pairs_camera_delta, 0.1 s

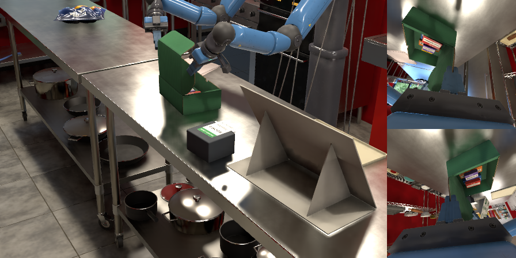R -146 -340 2127, 10 96 -26, 99 -7 11, 2. L -6 -208 1858, -46 46 76, -71 32 -63, 2. Base. Camera 1801, 0 -90 -44

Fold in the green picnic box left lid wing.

R: position x=+18 y=+1 z=-1 rotation rx=-0.5 ry=+15.0 rz=+8.0 grip=-2 | L: position x=+9 y=-3 z=+15 rotation rx=+0.0 ry=-14.8 rz=-7.4 grip=-2 | base forward=+0 left=+0 turn_left=+0.0
